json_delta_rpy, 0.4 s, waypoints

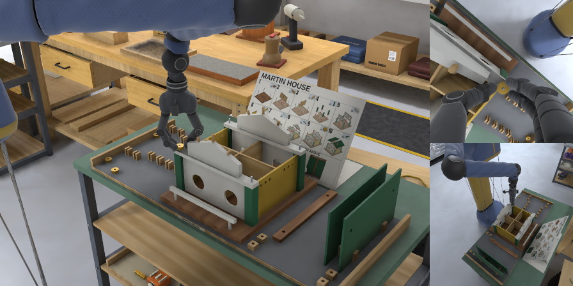R 614 -202 196, -1 0 -100, -65 76 0, 19, tips 0 -20 175, 15 17 175, -15 25 178. Base. Camera -241 -1312 968, 58 65 -49, 73 -68 -3

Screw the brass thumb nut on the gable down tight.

{"arm": {"position": {"x": 3.3, "y": 4.3, "z": -0.7}, "rotation": {"roll": 0.1, "pitch": 0.2, "yaw": 43.0}, "thumb": {"thumb_x": 0.0, "thumb_y": 0.8, "thumb_z": 0.0}, "index": {"index_x": 0.0, "index_y": 2.0, "index_z": 1.1}, "middle": {"middle_x": 0.0, "middle_y": -1.6, "middle_z": 0.3}}, "base": {"forward": 0.3, "left": -0.2, "turn_left": 0.0}}
